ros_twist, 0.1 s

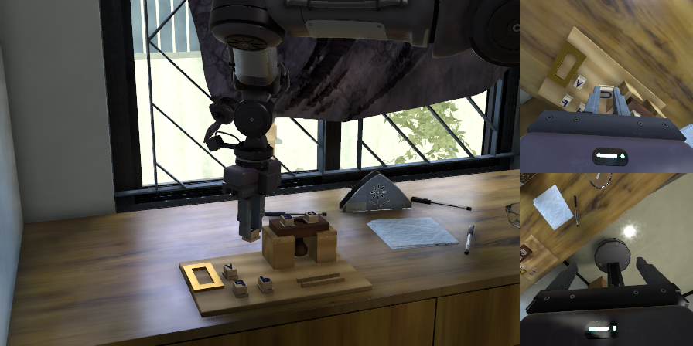R 441 53 388, 0 0 -100, 0 -100 0, 110. L 342 601 81, -1 5 -100, 91 -42 -3, 23. Base. Camera -669 329 491, 93 23 -28, 24 -97 -1

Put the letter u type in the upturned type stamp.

right_twist: {linear: {x: 0.000, y: 0.000, z: 0.000}, angular: {x: 0.00, y: 0.00, z: 0.00}}
right_gripper: {position: 0.110}
left_twist: {linear: {x: 0.010, y: -0.015, z: 0.080}, angular: {x: 0.16, y: -0.04, z: -1.66}}
left_gripper: {position: 0.000}
cmd_vel: {linear: {x: 0.000, y: 0.000}, angular: {z: 0.00}}
